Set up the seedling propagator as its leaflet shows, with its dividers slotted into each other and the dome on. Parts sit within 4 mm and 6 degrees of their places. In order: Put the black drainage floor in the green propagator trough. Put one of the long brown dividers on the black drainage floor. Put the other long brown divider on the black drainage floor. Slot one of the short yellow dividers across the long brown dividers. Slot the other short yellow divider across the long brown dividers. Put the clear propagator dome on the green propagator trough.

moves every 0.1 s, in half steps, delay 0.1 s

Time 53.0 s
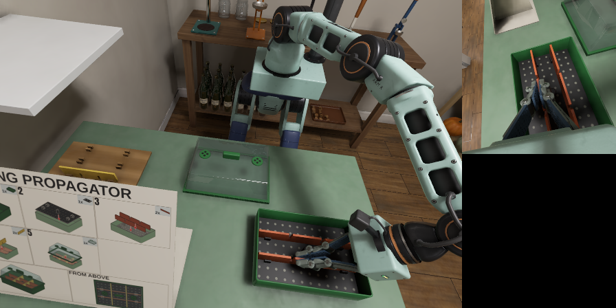C549 R550633287441580509512497599004e579553364

R500502500
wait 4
R500502500500500500510
R500502500500500500509
hold
hold
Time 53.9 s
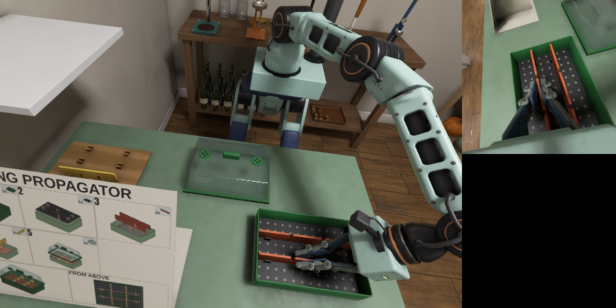C549 R550633287440580509511497599015e579553364

hold
hold
R500486500
R498472501
R491462505
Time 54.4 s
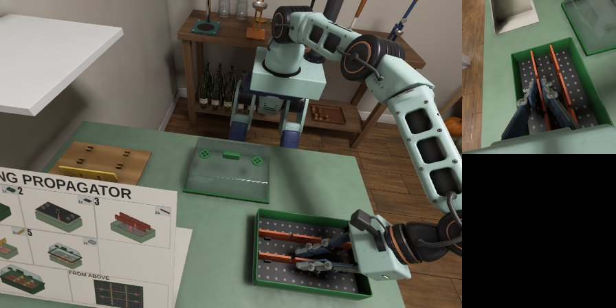C549 R550631286440580509512497599015e579552364

R482460509
R460464520499500498500e481430512
R439474530
R421480541
R414486544499500498500
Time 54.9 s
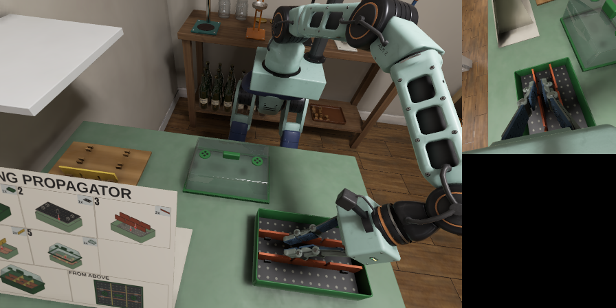C549 R542623291441580509511497599015e576536367

R408488546
R405488547
R408488546501500497500
R406490545
R404490546499502498500
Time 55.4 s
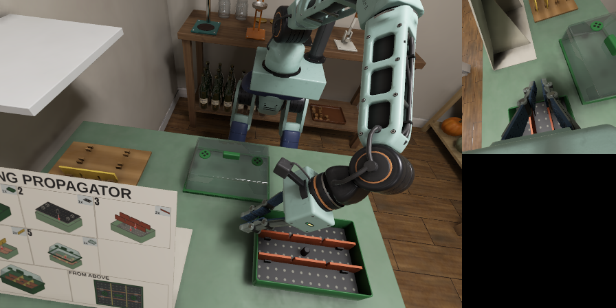C549 R515619304443582509511497599015e567519374

R408492544499502498504
R404492546499500498500e450470519
R405494543499500498507
R403496542
R404498539500500500511
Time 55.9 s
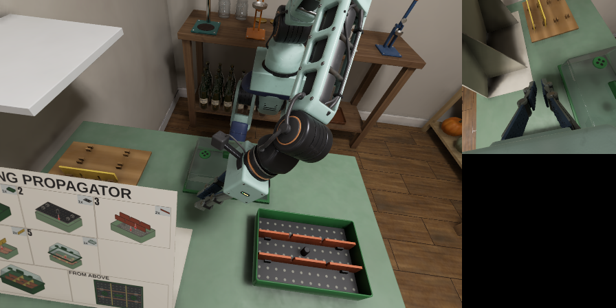C549 R489617316445583508512498599015e554510379

R402500535
R400502534497500499515
R402506529
R399508526499500498504
R397510522
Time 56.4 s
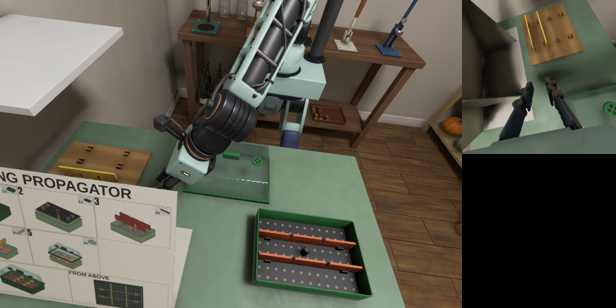C549 R462618325446584508512498599032e541509382

R396510519498500501500
R399510515e432524507
R398508514497498499500e429528510
R395506512e433534509
R401504510e437538509
